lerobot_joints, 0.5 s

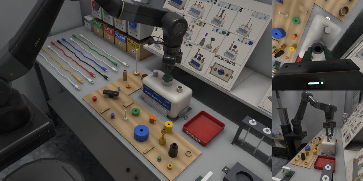R joints 25 53 56 0 71 37, 610 -333 940, 0 0 -100, 89 46 0, 41. Torso joints 451. Base. Camera -50 -762 1510, 56 52 -65, 69 -73 1
{"j1.pos": 25.4, "j2.pos": 53.2, "j3.pos": 55.8, "j4.pos": -0.1, "j5.pos": 71.1, "j6.pos": 37.0, "grip.pos": 37, "t1.pos": 450.9, "forward.pos": 0.0, "left.pos": 0.0, "turn_left.pos": 0.0}

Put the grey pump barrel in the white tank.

{"j1.pos": 25.4, "j2.pos": 53.2, "j3.pos": 55.9, "j4.pos": 0.0, "j5.pos": 71.0, "j6.pos": 37.0, "grip.pos": 51, "t1.pos": 450.9, "forward.pos": 0.0, "left.pos": 0.0, "turn_left.pos": 0.0}
